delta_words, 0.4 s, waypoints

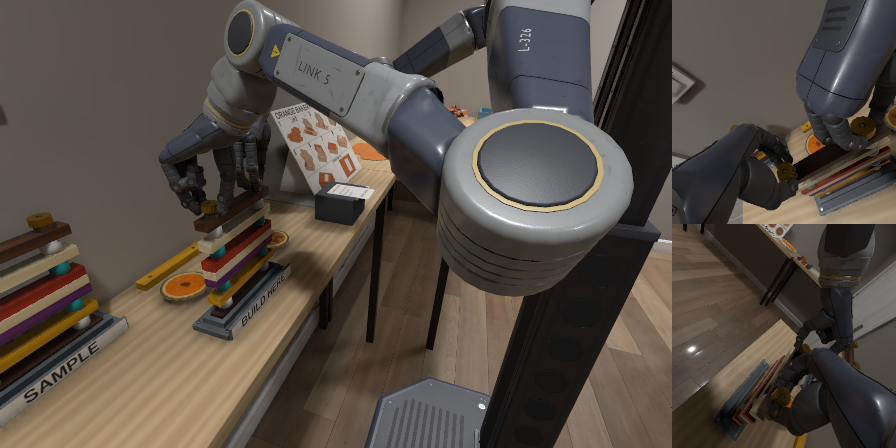R -137 200 574, 0 100 0, -19 0 -98, 18, tips 14 30 124, 24 62 125, 6 64 126, -9 40 60, -21 39 55. L -178 201 461, 0 100 0, 96 0 -29, 18, tips 16 -30 124, 23 -64 125, 6 -64 126, -10 -40 59, -21 -40 54. Base. Camera 412, 1 44 90, 100 -2 0

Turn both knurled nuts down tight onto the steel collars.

R away 1 cw 45 close 14t502512497i498491497m500492497r500501497l500501498 L down 1 cw 46 close 15t499486496i500506498m500509497r500499497l500498498 B500500500
